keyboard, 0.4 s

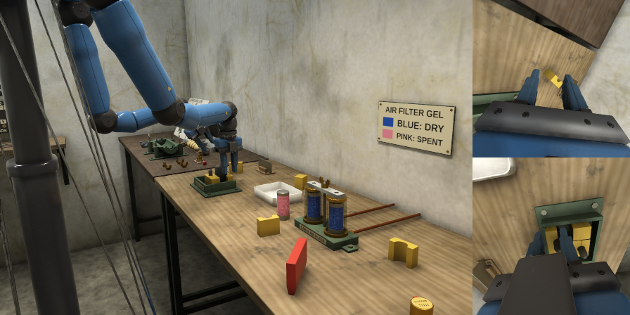R -43 368 1360, 0 100 0, -89 0 -46, 31. L -140 317 1606, 44 83 35, 68 -56 47, 42. Base. Camera 451, -1 23 97, 100 5 0

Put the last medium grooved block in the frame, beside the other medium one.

R> r26 q14
